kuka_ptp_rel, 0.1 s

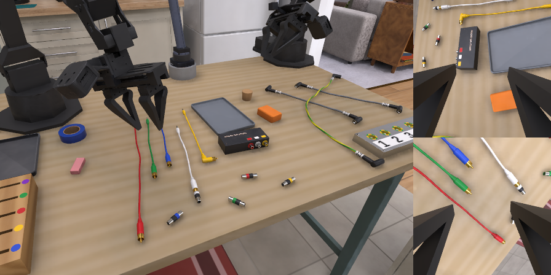R joints 22 7 103 6 54 77, 454 -291 122, 23 18 -96, 81 51 29, 50. L joints 45 12 91 29 44 102, 387 51 183, 16 -63 -76, -92 18 -34, 46. Camera 871 -412 385, -71 42 -57, 51 86 1

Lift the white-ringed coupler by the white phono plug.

R: PTP_REL {A1 2.48, A2 3.00, A3 -2.72, A4 -4.40, A5 0.08, A6 -1.21}
L: PTP_REL {A1 1.80, A2 1.33, A3 -2.19, A4 -5.02, A5 -0.83, A6 5.30}
